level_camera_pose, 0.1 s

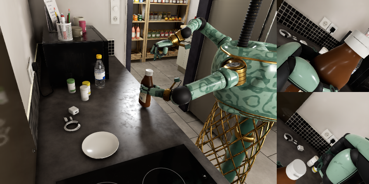R 101 317 905, -36 93 -10, -90 -37 -24, 0, tips 18 37 68, 15 38 104, 5 37 63. L 71 460 882, -47 7 88, 88 0 47, 45, tips 9 -8 104, 18 -65 106, 3 -65 105. Camera 596, 3 49 87, 100 -6 0
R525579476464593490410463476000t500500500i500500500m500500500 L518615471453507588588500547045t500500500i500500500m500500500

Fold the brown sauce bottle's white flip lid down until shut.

R533574480464593490410462476000i500502501 L518608470453507588588500547030t506477497i500515497m500509498
